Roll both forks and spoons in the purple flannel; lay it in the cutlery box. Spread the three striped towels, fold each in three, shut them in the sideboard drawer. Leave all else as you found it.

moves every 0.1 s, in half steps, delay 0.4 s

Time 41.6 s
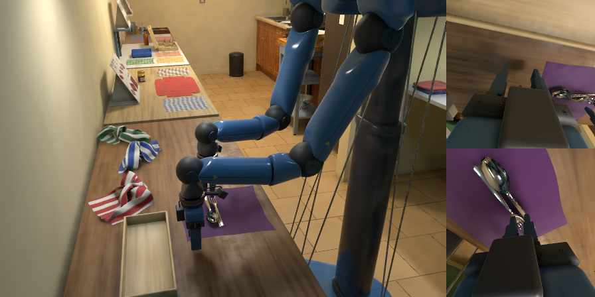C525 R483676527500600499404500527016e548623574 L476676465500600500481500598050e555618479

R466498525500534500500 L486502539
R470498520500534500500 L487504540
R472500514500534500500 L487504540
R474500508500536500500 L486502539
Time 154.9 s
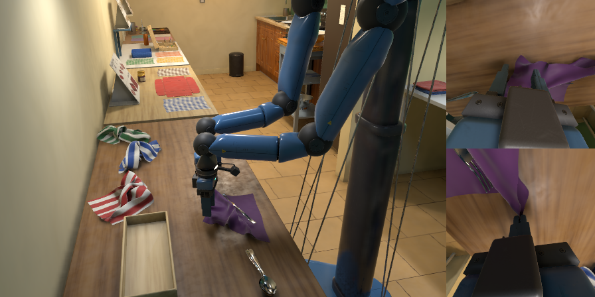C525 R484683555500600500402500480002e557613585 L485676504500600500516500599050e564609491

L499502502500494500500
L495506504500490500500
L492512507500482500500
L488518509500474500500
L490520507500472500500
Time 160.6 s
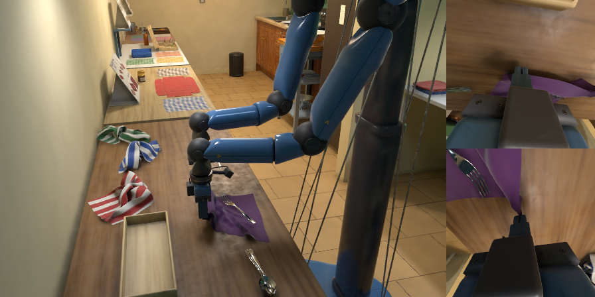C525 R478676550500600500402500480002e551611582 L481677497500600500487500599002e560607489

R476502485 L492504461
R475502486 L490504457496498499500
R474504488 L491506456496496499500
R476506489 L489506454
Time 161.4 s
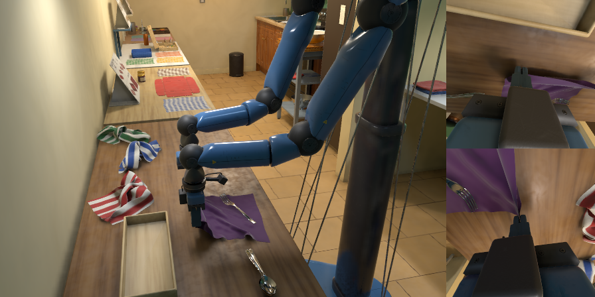C525 R468676540500600498402500480002e538606575 L476677484499600502482497598002e555605485

R472512504 L489510462
R472514507 L489516464
R474518508 L490518467
R473522510 L491520468
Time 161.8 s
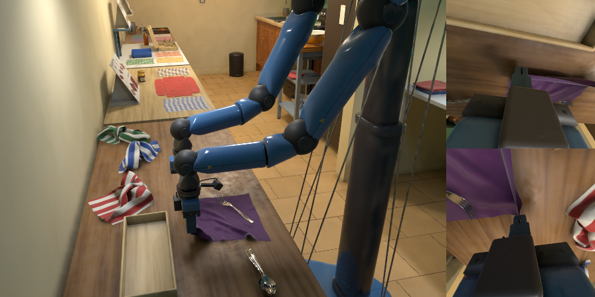C525 R463677536500600497402500480002e533603572 L473678479499600503481497598002e551603483

R474522511 L490522470
R478520513 L492520471
R484516518 L496514475
R490510520 L501510478
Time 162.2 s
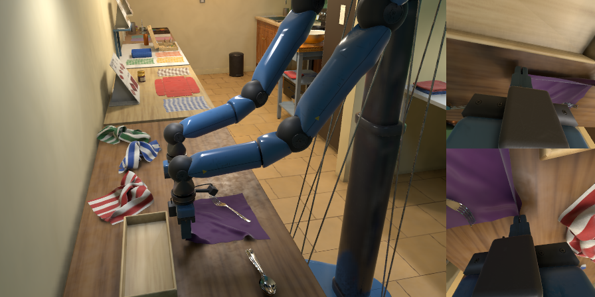C525 R458681532501600497402500480002e524596567 L468681475499600504480496598002e545599481

L506506479
hold
hold
hold
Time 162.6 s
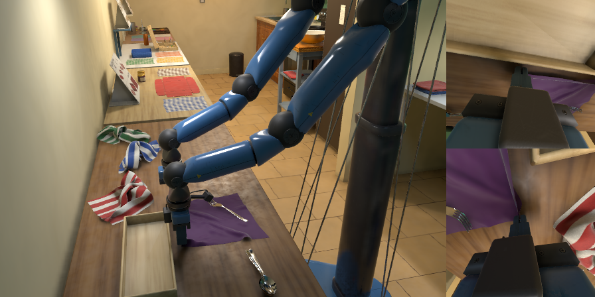C525 R454684530500600497402500480002e519591564 L465684474498600504480496598002e541596480

R496504519 L506504482
R495504516 L506504485
R498504513 L506504489
R500504510 L506506492
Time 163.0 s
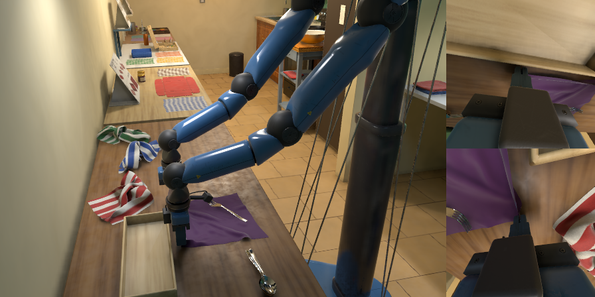C525 R454684530500600497402500480002e518590564 L465684474498600504480496598002e540596480

R501504506 L504506495
R500504503 L501504498
R500504503 L501504498
R502504501 L503504500497500498500
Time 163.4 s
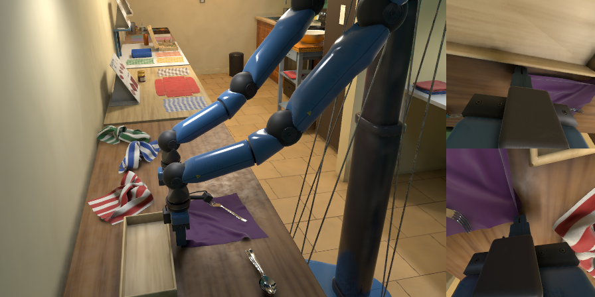C525 R454685530500600498402500480002e517589563 L465685474499600503480497598002e539595480

hold
L501500498
hold
hold
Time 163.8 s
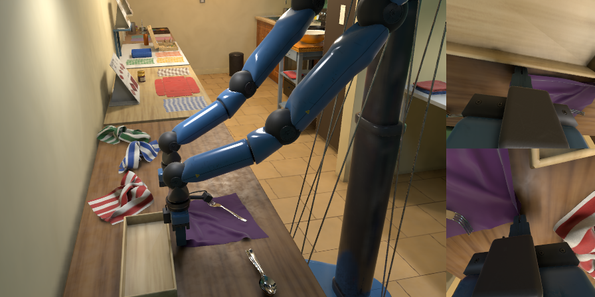C525 R454686529500600499402500480002e516588562 L465686475499600501480499598002e538595481

R500502503500500500538 L501500498498500499538
hold
hold
R499502504503500500500
hold
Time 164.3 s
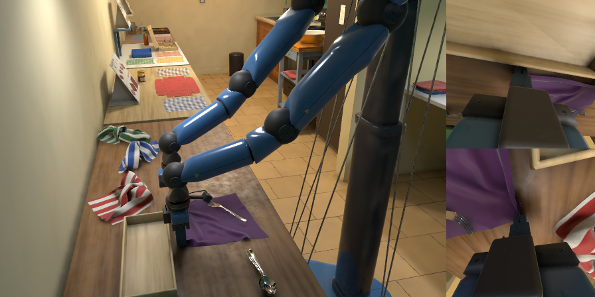C525 R454686529500600499402500480002e516588562 L465686475500600500480500598002e538594481

hold
R503498500
hold
hold
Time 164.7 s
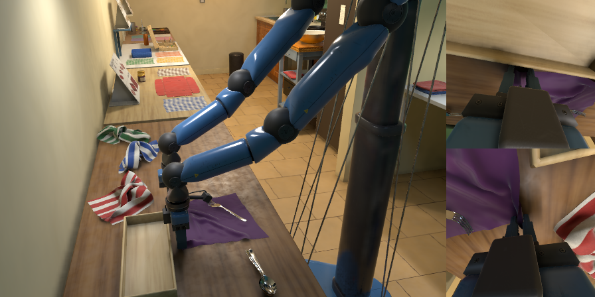C525 R454686529500600500402500480028e515586561 L465686474500600500480500598040e538594481

hold
R500494500500500500493 L500494500500500500496
R500488500 L500486500
R502480504 L503474500
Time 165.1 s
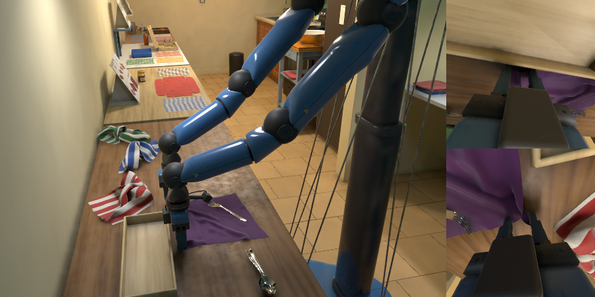C525 R454686529500600500402500480040e516587561 L465686475500600500480500598040e538594481

R504470505 L507462500500502500496
R506466509500500500497 L510462497
R508466513 L514468495500504500500
R510474517 L519478492500518500500
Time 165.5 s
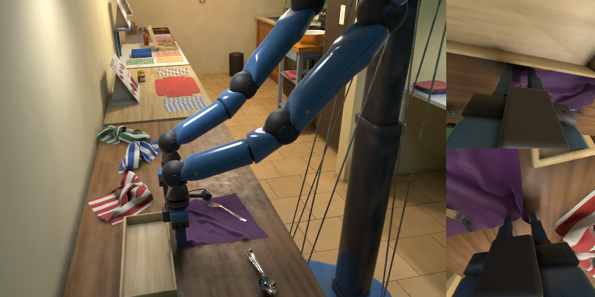C525 R454684529500600500402500480039e517589562 L465684474500600500480500598036e539595481

R510482523 L525488486500530500500
R512486537 L536492479500536500500
R517488550 L546492472500536500497
R523490562 L554492468500536500500
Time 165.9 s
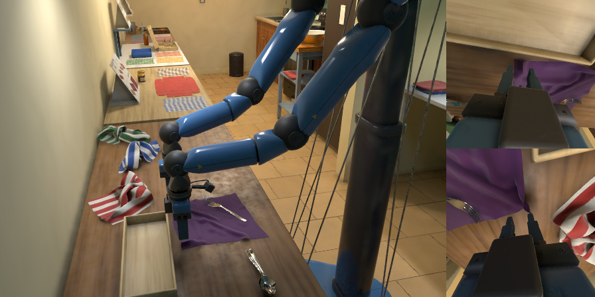C525 R456676532500600500402500480030e525596567 L468676473500600500487500599032e546600481

R526490572 L559492464500536500500
R528492579 L564494461500536500500
R531494586 L566496459498536499500
R533494590 L561498458498536499500
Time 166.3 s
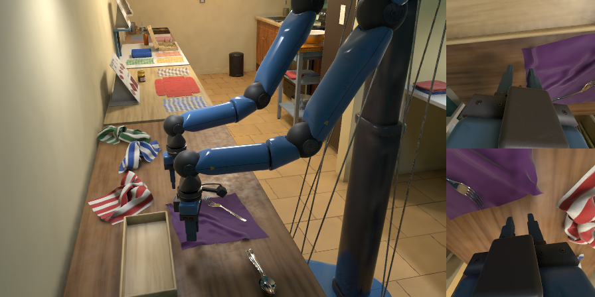C525 R459674541500600500402500480030e530601572 L476674468500600500511500599032e554604480

R531494591 L559498462500536500500
R531496588 L555498466500536500500
R532498584 L551498468498536499500
R530500580 L544500471498536499500
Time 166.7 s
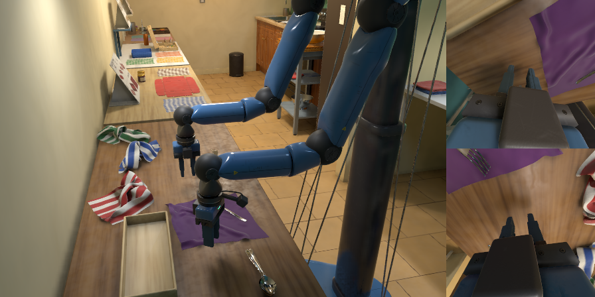C525 R466672559500600500402500480030e541608581 L490673459500600500539500592029e567610479

R529502574 L538502476498536499500
R529502572 L536502479500536500500
R529504572 L536504479501536498500
R529506572 L533506480498536499500
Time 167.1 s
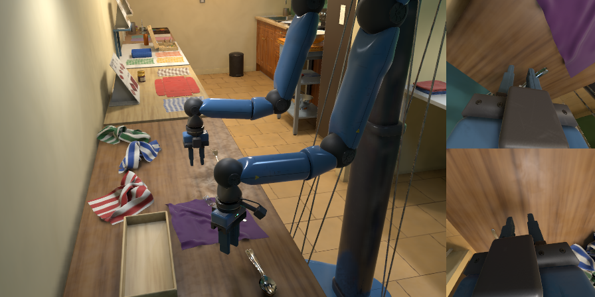C525 R474671581500600500402500480030e553612590 L503672451499600500566500575029e578613480

R530506570 L532506481498536499500
R531506571 L532508481500536500500
R531510571 L530508483500536500500
R528510563 L524508485500532500500
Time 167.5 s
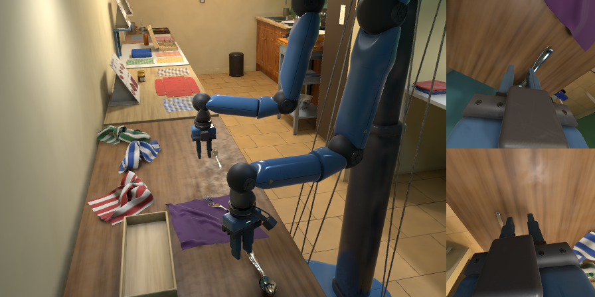C525 R480672597500600500402500480030e560614593 L511673446500600500584500554029e583614481

R523508552 L518508489500528500500
R517506538 L513506492500520500500
R509504522 L508504496498510499500
R503502510 L504502498498504499500
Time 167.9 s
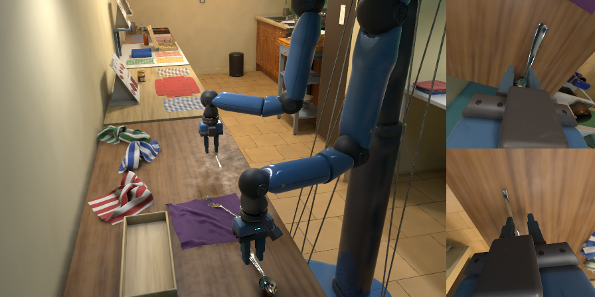C525 R486674610500600500402500480030e564614594 L517675443500600500595500532029e586614482

L501500498500502500500
hold
hold
R503498490500502500470 L494498505500496500471
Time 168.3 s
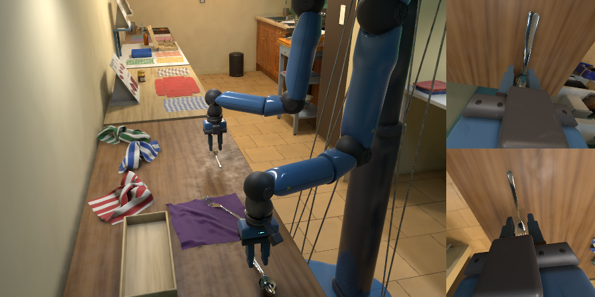C525 R490675617500600500402500480030e566614594 L519676441500600500598500520029e588614482

R506498479500504500500 L486496512500492500500
R510500463500508500500 L472494521500486500500
R514500445500512500500 L460492530500480500500
R516500429500514500500 L451492536500474500500
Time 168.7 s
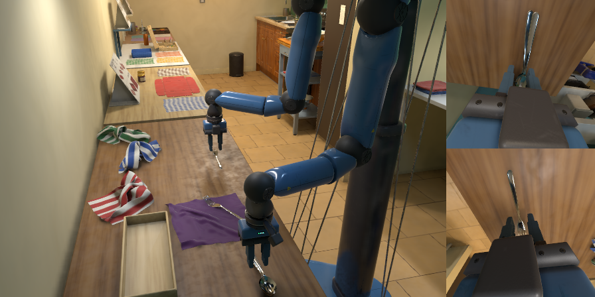C525 R490675617500600500402500480030e566614594 L519676441500600500598500520029e588614482

R519500419499514502500 L444492538500472500500
R520500417499516502500 L442494541500472500500
R519500419498516499500 L442496541502470501500
R519500419498516499500 L441498538502470501500
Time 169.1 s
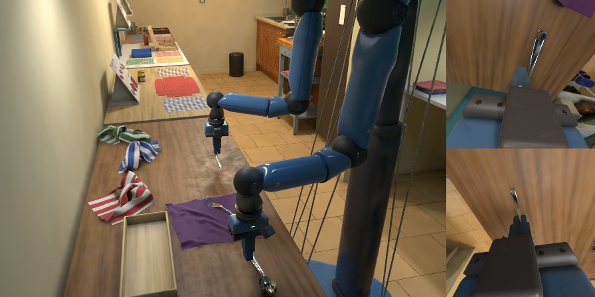C525 R492675605500600501401500489000e571615592 L511675448500600500594500535000e583614481

R520500417497516500500 L440498540500470500500
R520500417497516500500 L440498540500472500500
R519500419498516499500 L439502542502474501500
R520500417498516499500 L432508544502476501500
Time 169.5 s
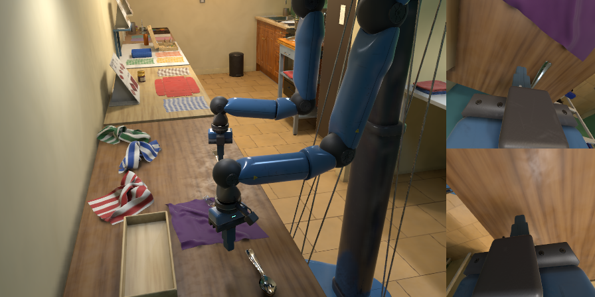C525 R496675587500600501400500501000e576615592 L497674457500600500583500555000e574612480

R521502413500518500500 L428514546500478500500
R521510406500518500500 L430518543500478500500
R521516403497518500500 L440520537500480503500
R519518414497518500500 L460520523500484503500
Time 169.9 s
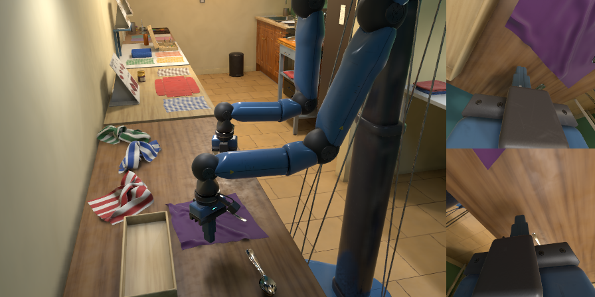C525 R500675571500600501401500512000e577614593 L485674465500600500572500570000e565609480

R515520434498516499500 L482520511500486500500
R508520463498510499500 L495518504
R501520488 L500518500
R501522498 L502518501
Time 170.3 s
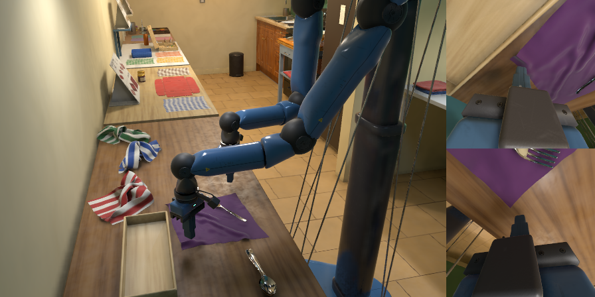C525 R505678548499600501404499527000e572615591 L470679474500600500558500581000e548601482

R502522501 L500518500
R500520500 L500516500
R500518500 L500514500
R498512499 L500510500
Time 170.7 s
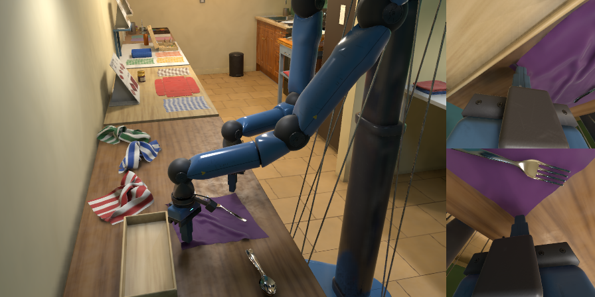C525 R506683543500600501405500532000e570615590 L470684475501600500556500583000e545599482

R500508500500502500500 L500506500
hold
hold
hold
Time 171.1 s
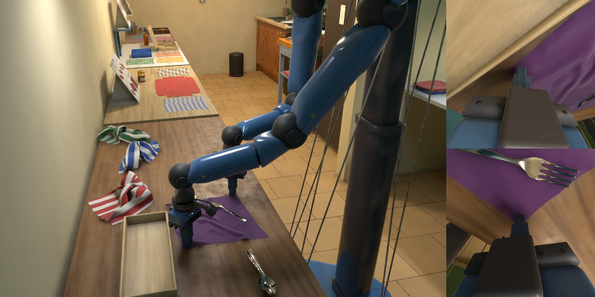C525 R506687543500600500405500532000e570614589 L470687475500600500556500583000e544599482

R502502501
R505502504
R508500509
R512500511
R513502512
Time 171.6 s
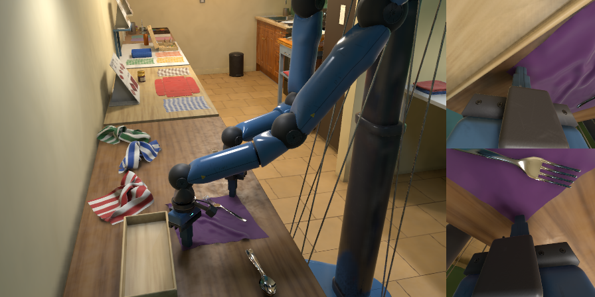C525 R506687543500600500405500532000e570614589 L470687475500600500556500583000e543598482

R513502512
R516500512
R516500512
R515502514
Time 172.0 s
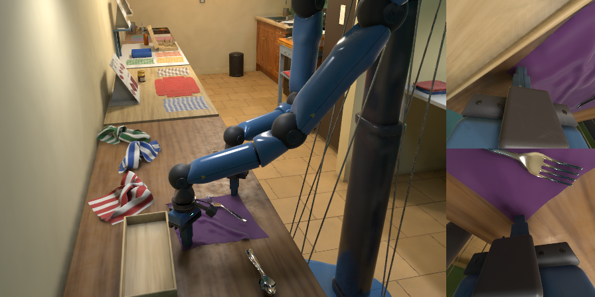C525 R508687545500600500405500532000e572615591 L470687475500600500556500583000e543598482

R515502514
R513500512
R512500511
R510502507
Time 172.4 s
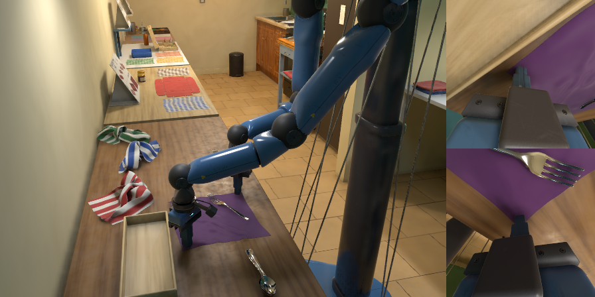C525 R512687548500600500405500532000e575615593 L470687475500600500556500583000e543598482

R506502505
hold
hold
hold
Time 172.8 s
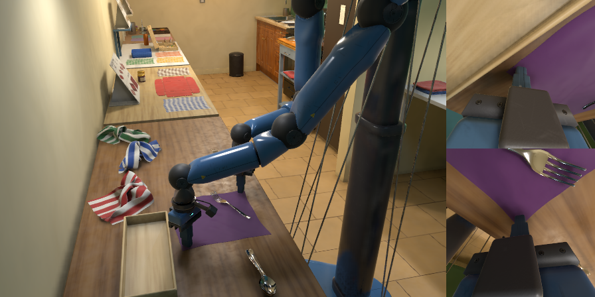C525 R514687550500600500405500532000e578614595 L470687475500600500556500583000e543598482

R500496500500498500530 L502498501500500500530
R500488500 L502492501
R499478502500498500500 L502482501
R499468504500498500500 L502472501
R497466508500496500500 L503468502
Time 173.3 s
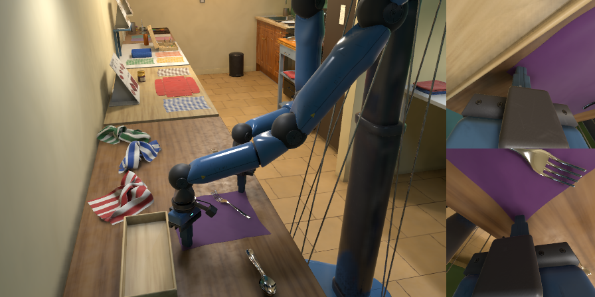C525 R515687551500600500405500532000e579614596 L470687475500600500556500583000e544599482

R494470511500494500500 L505468506
R491478518500490500500 L509474512500502500500
R487484530500484500500 L512482517500506500500
R481486546500482500500 L520486530500508500500
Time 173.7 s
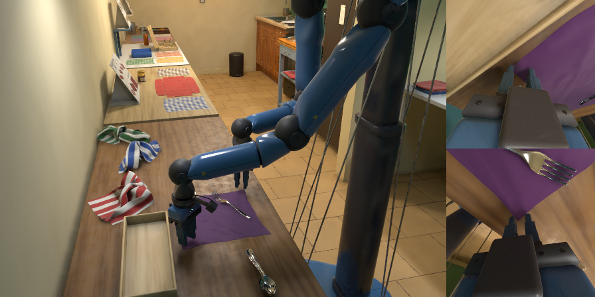C525 R515682551500600500405500530028e580614597 L470682475500600500556500583030e546600482

R477488560500482500500 L529486544500508500500
R472490574502482501500 L540488557501510498500
R469490584502482501500 L545490564500510500500
R467492590503482500500 L548492569500510500500
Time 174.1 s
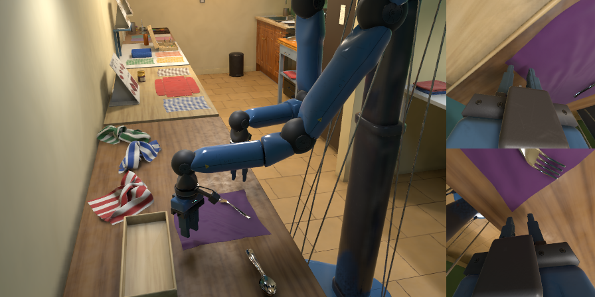C525 R511677558500600499402500519030e582614597 L473677479500600500559500581030e552604484

R465494594503482500500 L550494570501510498500
R465494594502480501500 L547496568501508498500
R467496590502480501500 L544498565500508500500
R471500586503484500500 L543500562500510500500
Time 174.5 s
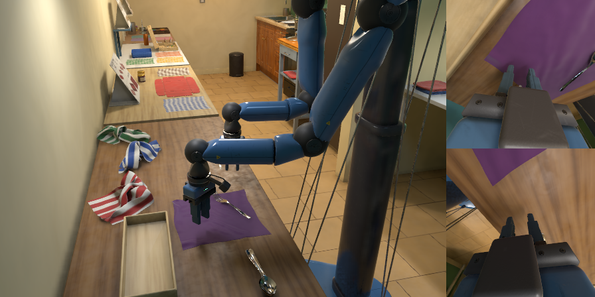C525 R505674577500600499400500505030e583614594 L483674493500600500565501576030e562609488

R473502582503486500500 L541504558501510498500
R477508578502488501500 L539508554501508498500
R476514575502490501500 L539510554500508500500
R480516567502492501500 L534512551502508501500
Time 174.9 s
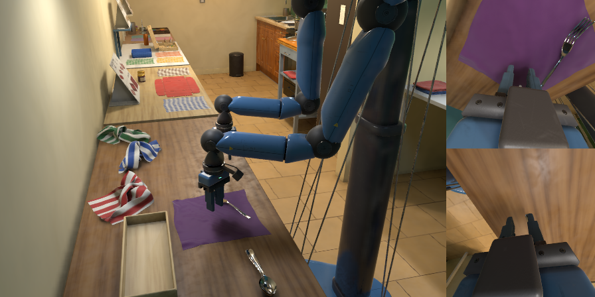C525 R499674594500600499400500492030e579614592 L492674506500600499569501572030e569611491

R482516557503494500500 L529512542503506500500
R487512540503496500500 L520508530501504498500
R492508524500496500500 L514506518
R497504510 L507502508
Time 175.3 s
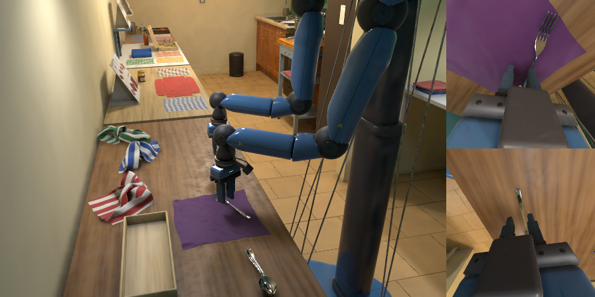C525 R494676611500600499401500484030e572615592 L501676519500600499574501567030e576612493

L502500501
hold
hold
hold
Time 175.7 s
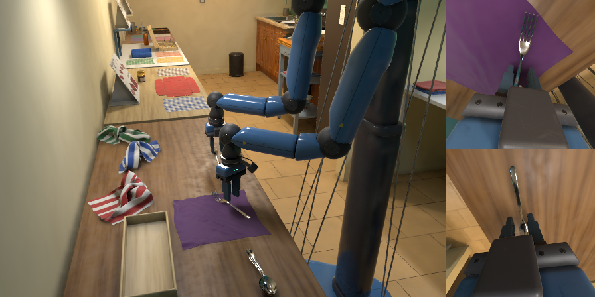C525 R491679619500600499402500480030e567614594 L505677525500600500576500565030e578613493

R500502500 L500504500
R500508500 L501508498
R500514500 L501512498
R500516500 L502518497
R501518498 L502520497
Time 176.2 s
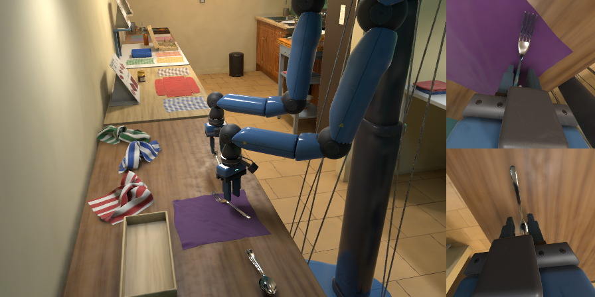C525 R491679619500600500402500480030e567614594 L505677525500600500576500565030e578613493

R501520498 L502520497
R500520500 L502520497
R500518500 L502520497
R500512500 L502516497
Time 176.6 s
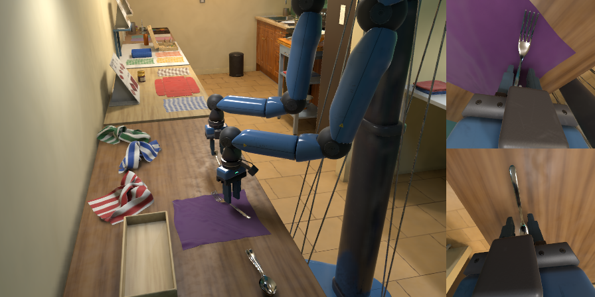C525 R491681619500600500402500480030e567614594 L505680524500600500576500565030e578613493

R500508500 L500508497
L500504500
hold
hold
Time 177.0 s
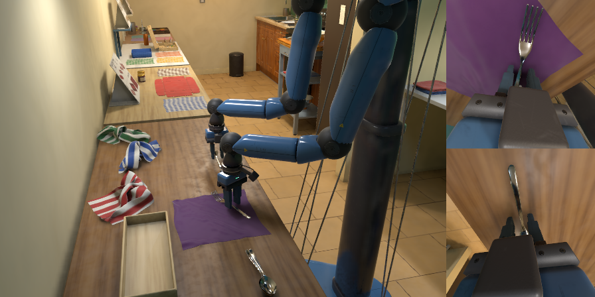C525 R491686619500600500402500480030e566614594 L505685523500600500576500565030e578613493

hold
R500500500500500500496 L500500500500500500496
hold
hold
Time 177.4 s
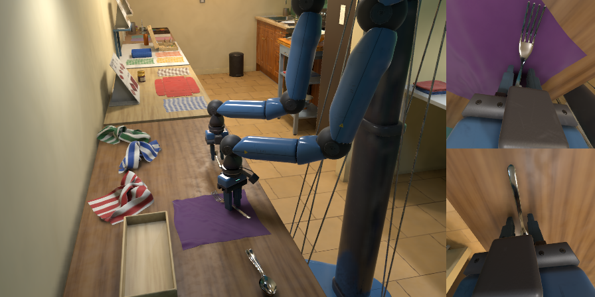C525 R491687619500600500402500480030e566614594 L505686523500600500576500565030e578613493

L500498500500500500496
R500500500500500500496 L500498500500500500496
L500500500500500500496
R501500498500500500496 L501500498500500500496
L501500498500500500496
R500498500500500500496 L500500500500500500496
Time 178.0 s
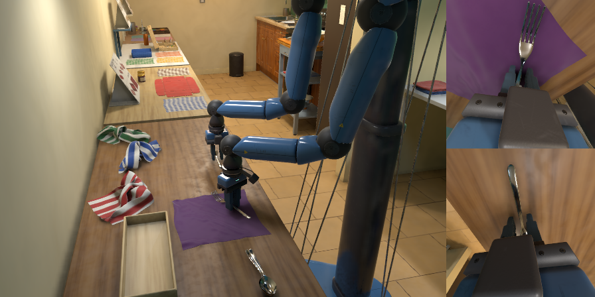C525 R491687619500600500402500480026e566614594 L505686523500600500576500565024e578613493

L500500500500500500496
R500500500500500500496 L500498500500500500496
R500500500 L500498500500500500497
R500500500500500500497
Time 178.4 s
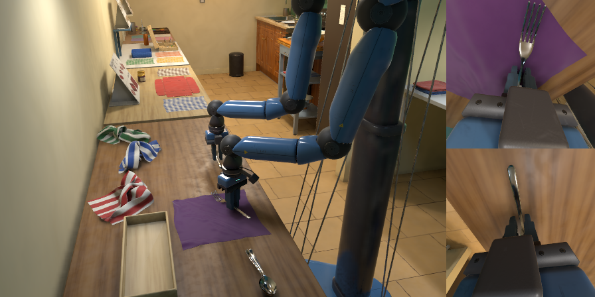C525 R491687619500600500402500480018e566614594 L506686523500600500576500565016e578613493

L500500500500500500497
hold
hold
R500500500500500500497
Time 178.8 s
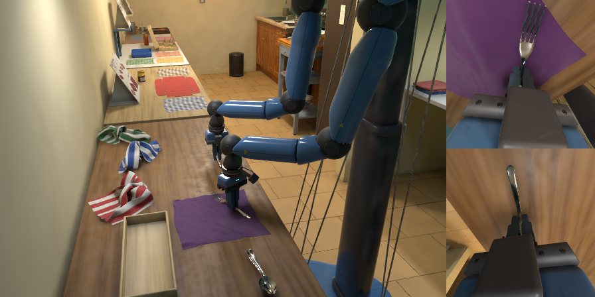C525 R491687619500600500402500480007e566614594 L505686523500600500576500565008e578613493

hold
hold
R500494500 L500496500
R500486500 L500490500500502500500
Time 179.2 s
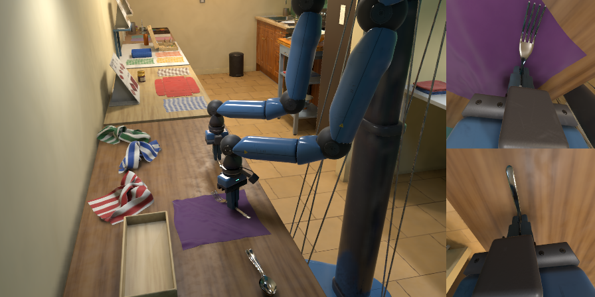C525 R491687619500600500402500480006e566614594 L505686523500600500576500565007e578613493

R500474497 L500482500
R499464494 L498476499500502500500
R498468489 L498474496500504500500
R496476482 L495478494500506500500
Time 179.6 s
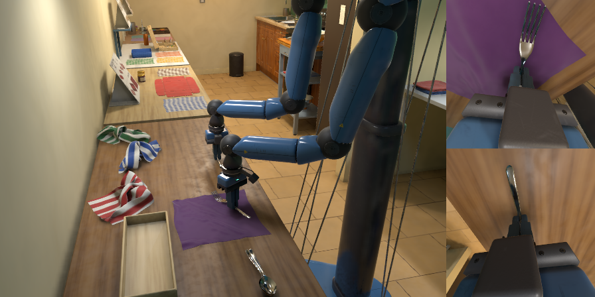C525 R491686619500600500402500480006e566614594 L505686523500600500576500565007e578613493

R488482469 L487484490500514500500
R481484458 L481490486500522500500
R476488445 L474494481500524500500
R474490435 L468494476500524500500
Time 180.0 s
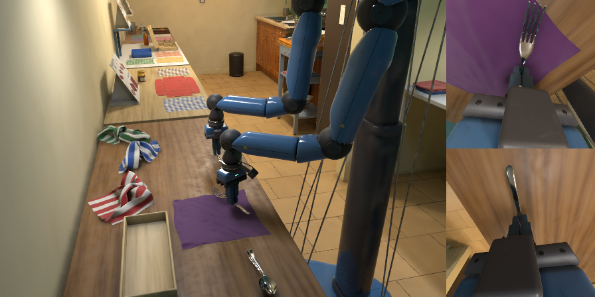C525 R491679616500600500402500480006e567614594 L505680522500600500578500563007e578613493

R470490430 L463494472500524500500
R468492426 L463496472499524502500
R471494423 L462496474499524502500
R471494423 L462498477500522500500
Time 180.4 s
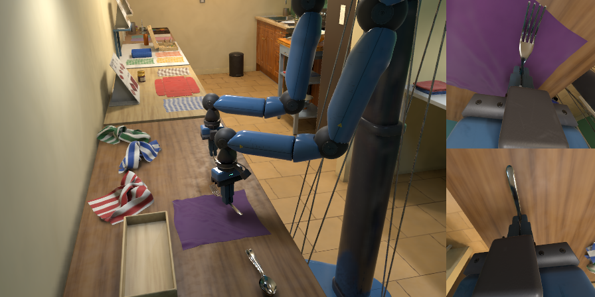C525 R486677607500600500402500480006e566614593 L500679519500600500587500550007e576612493

R474496428 L462506477500520500500
R478498433 L462516477500518500500
R478498436 L474520485500514500500
R481498436 L485520494499510502500
